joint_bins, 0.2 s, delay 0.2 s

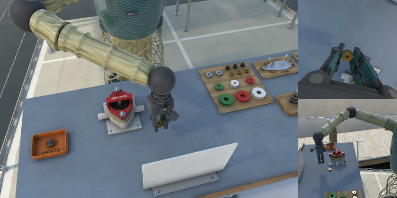R joints 107 16 70 84 108 77 -131, 811 68 105, 0 0 -100, 24 -97 0, 25. Torso joints 597. Base. Camera 1305 -16 879, -62 6 -78, 10 100 0

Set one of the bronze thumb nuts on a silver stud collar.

134 144 132 143 128 136 94 1 128 128 128 128
